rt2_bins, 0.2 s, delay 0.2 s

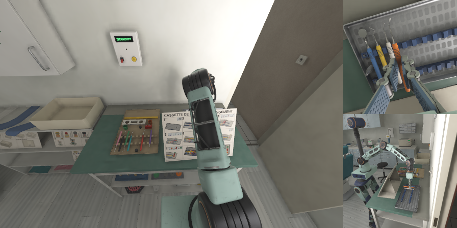R 655 -102 77, 0 0 -100, 0 -100 0, 10. Base. Camera 2 132 682, 72 -3 -69, -4 -100 0

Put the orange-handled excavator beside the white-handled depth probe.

0 127 128 121 128 127 129 242 128 128 128
